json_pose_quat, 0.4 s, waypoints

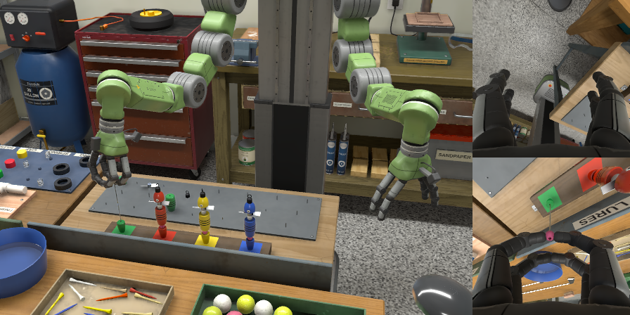R 636 -374 185, 22 -12 -97, 48 88 0, 8, tips 19 -14 131, 18 10 131, -18 6 130, -18 -7 130. L 538 365 162, 0 1 -100, 53 -85 -1, 126, tips 18 74 147, 18 -74 147, -18 -74 147, -18 74 147. Base. Camera 1589 222 871, -84 -22 -50, -24 97 -2
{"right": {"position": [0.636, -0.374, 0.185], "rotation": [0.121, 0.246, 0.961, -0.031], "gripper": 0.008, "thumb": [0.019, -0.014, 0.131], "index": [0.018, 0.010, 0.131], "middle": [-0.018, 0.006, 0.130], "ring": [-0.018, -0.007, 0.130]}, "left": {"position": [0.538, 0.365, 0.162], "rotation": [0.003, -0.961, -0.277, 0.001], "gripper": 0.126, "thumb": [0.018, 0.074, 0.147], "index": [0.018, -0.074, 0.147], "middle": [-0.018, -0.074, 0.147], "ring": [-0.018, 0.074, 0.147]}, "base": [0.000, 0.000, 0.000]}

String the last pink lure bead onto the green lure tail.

{"right": {"position": [0.636, -0.374, 0.126], "rotation": [0.230, 0.241, 0.941, -0.059], "gripper": 0.000, "thumb": [0.019, -0.011, 0.129], "index": [0.018, 0.005, 0.128], "middle": [-0.018, 0.003, 0.129], "ring": [-0.018, -0.003, 0.128]}}
